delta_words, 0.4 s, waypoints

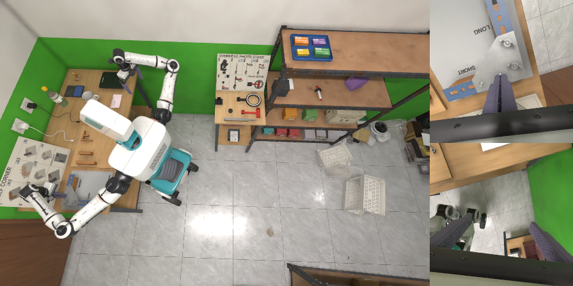R -529 1130 839, 0 100 0, 42 0 91, 128. L -978 1343 120, 0 100 0, -22 0 -98, 3. Base. Camera 1425, 1 94 35, 100 -1 0

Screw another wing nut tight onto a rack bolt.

R right 0 L right 0 cw 17 open 20
